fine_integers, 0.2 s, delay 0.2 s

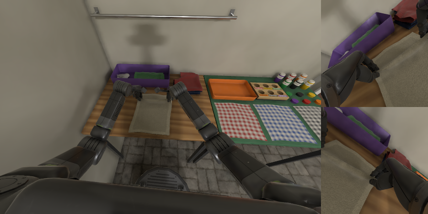R 582 -3 841, 3 9 -100, 100 7 3, 1, tips 15 35 125, 22 51 126, 2 52 126, -13 47 122, -28 49 109. L 575 193 840, 3 -9 -100, -100 7 -3, 2, tips 15 -35 125, 21 -51 126, 4 -52 126, -13 -47 122, -27 -49 109. Base. Head 5 52. Camera 75 8 1417, 60 5 -80, 9 -100 0
58241,-340,84070,-21100,-22640,-1359,121,1523,3511,12480,2221,5108,12590,244,5155,12605,-1259,4713,12190,-2779,4932,10920,57472,19263,84030,21146,-22631,1278,189,1508,-3501,12526,2144,-5148,12602,448,-5232,12579,-1291,-4726,12152,-2708,-4888,10941,0,0,0,874,9055

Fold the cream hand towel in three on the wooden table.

56005,-285,86814,-21258,-22836,-1818,0,2002,7290,10584,1848,2945,11533,483,4033,12031,-1258,4702,12188,-2770,4928,10920,55275,19273,86778,21311,-22832,1786,0,1983,-7439,10565,1846,-2778,11437,466,-4141,11964,-1290,-4718,12152,-2703,-4884,10941,5,3,0,878,9046
